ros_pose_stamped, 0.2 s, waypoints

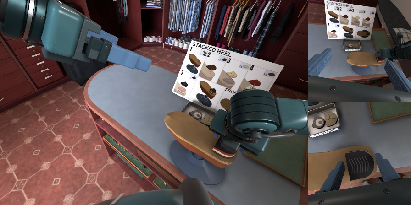R 383 -138 203, 37 -18 -91, -45 -89 0, 64. L 350 128 455, 62 -56 -56, -66 -75 1, 110. Base. Camera 110 18 571, 71 16 -69, 22 -97 0
right_pose: {position: {x: 0.3826, y: -0.1377, z: 0.2028}, orientation: {x: 0.951, y: -0.227, z: 0.204, w: 0.047}}
right_gripper: {position: 0.0637}
left_pose: {position: {x: 0.3496, y: 0.1279, z: 0.4551}, orientation: {x: 0.826, y: -0.310, z: 0.438, w: 0.173}}
left_gripper: {position: 0.1100}
base: {forward: 0.0000, left: 0.0000, turn_left: 0.000}

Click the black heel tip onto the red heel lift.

right_pose: {position: {x: 0.3827, y: -0.1408, z: 0.2087}, orientation: {x: 0.952, y: -0.223, z: 0.204, w: 0.046}}
left_pose: {position: {x: 0.3496, y: 0.1280, z: 0.4550}, orientation: {x: 0.826, y: -0.310, z: 0.438, w: 0.173}}
